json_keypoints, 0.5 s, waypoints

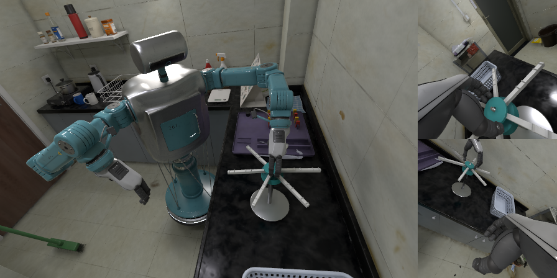R 489 -309 312, -24 -9 -97, 84 47 -26, 52, tips 15 14 124, 21 80 125, 4 80 125. L 643 117 245, 1 -2 -100, -71 71 -2, 56, tips 15 -7 124, 24 -79 126, 7 -77 125. Base. Camera 939 -264 766, -69 36 -62, 55 82 -14
{"right": {"points": [518.7, -297.9, 428.2, 459.1, -326.0, 321.6, 519.6, -292.0, 303.1], "thumb": [15.0, 13.5, 124.1], "index": [21.1, 80.2, 125.3], "middle": [4.1, 80.4, 124.9]}, "left": {"points": [641.4, 119.7, 365.0, 616.3, 144.1, 244.1, 670.0, 90.4, 246.0], "thumb": [15.0, -7.4, 124.1], "index": [24.0, -79.2, 125.6], "middle": [6.6, -77.4, 125.3]}, "base": [0.0, 0.0, 0.000]}

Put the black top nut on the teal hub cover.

{"right": {"points": [518.2, -298.4, 428.4, 458.9, -325.7, 321.4, 519.9, -292.2, 303.3], "thumb": [15.3, 13.0, 124.3], "index": [21.1, 80.7, 125.3], "middle": [4.1, 80.5, 124.8]}, "left": {"points": [641.0, 121.0, 395.9, 611.2, 150.0, 274.8, 674.3, 86.9, 277.0], "thumb": [15.0, -5.6, 124.1], "index": [24.0, -88.2, 125.7], "middle": [6.6, -86.9, 125.3]}, "base": [0.4, -0.4, 0.000]}
